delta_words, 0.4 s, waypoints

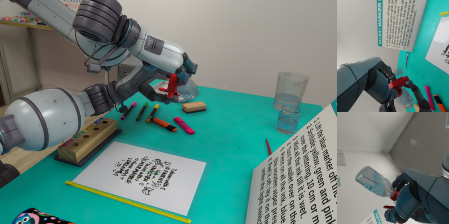R 36 247 715, 89 6 -46, 29 -83 47, 64, tips 21 16 153, 34 99 154, 9 100 154. L 27 213 687, 30 60 74, -93 0 38, 16, tips 21 -40 153, 33 -76 154, 8 -76 154. Base. Camera 450, 2 43 90, 100 -4 0

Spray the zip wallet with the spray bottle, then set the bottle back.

R right 0 close 24t500504500i500490500m500490500 L up 1 tipaway 0 close 15t503466486i497516494m499518490 B500500500
